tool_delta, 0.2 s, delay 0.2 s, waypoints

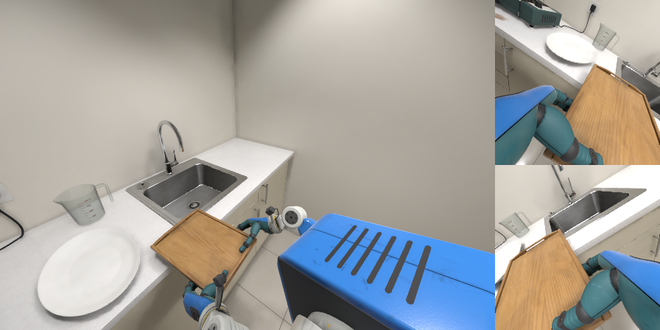R -31 536 413, -73 47 -49, -36 35 87, 83, tips 17 -2 125, 20 97 125, 4 95 125. L -113 538 286, 13 47 87, 93 -36 5, 83, tips 16 3 124, 20 -96 125, 4 -93 125. Base. Head -46 29. Camera 1494, 0 48 88, 100 0 0

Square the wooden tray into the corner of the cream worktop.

R499503498500500499490t499508501i501494502m500498500 L501503505500499501498t499499500i502503500m500501500 B522432500 E503501
